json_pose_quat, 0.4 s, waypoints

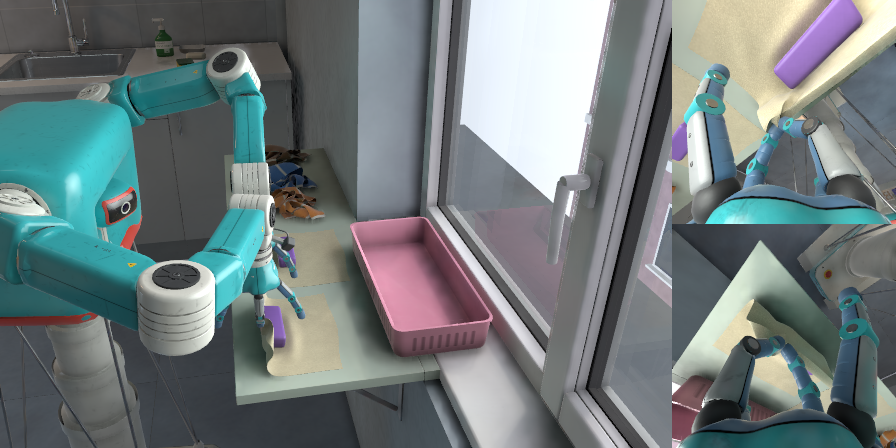R 395 -171 90, 0 -1 -100, -9 100 -1, 0, tips 0 -8 123, 76 0 122, 0 4 122, -76 0 122. L 385 -28 89, -1 0 -100, 9 -100 0, 0, tips 0 1 121, 75 0 122, 0 -7 123, -81 0 120. Base. Camera 465 -1093 768, 7 88 -47, 100 -8 -1
{"right": {"position": [0.395, -0.171, 0.090], "rotation": [0.002, 0.046, -0.999, 0.003], "gripper": 0.000, "thumb": [0.000, -0.008, 0.123], "index": [0.076, 0.000, 0.122], "middle": [0.000, 0.004, 0.122], "ring": [-0.076, 0.000, 0.122]}, "left": {"position": [0.385, -0.028, 0.089], "rotation": [0.000, 0.999, 0.047, -0.007], "gripper": 0.000, "thumb": [0.000, 0.001, 0.121], "index": [0.075, 0.000, 0.122], "middle": [0.000, -0.007, 0.123], "ring": [-0.081, 0.000, 0.120]}, "base": [0.000, 0.000, 0.000]}

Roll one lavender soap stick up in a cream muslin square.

{"right": {"position": [0.420, -0.168, 0.078], "rotation": [-0.001, 0.041, -0.999, 0.003], "thumb": [0.000, 0.012, 0.107], "middle": [0.000, -0.024, 0.098]}, "left": {"position": [0.410, -0.026, 0.077], "rotation": [0.000, 0.999, 0.047, -0.005], "thumb": [0.000, -0.017, 0.107], "index": [0.075, 0.000, 0.121], "middle": [0.000, 0.022, 0.099], "ring": [-0.085, 0.000, 0.117]}}
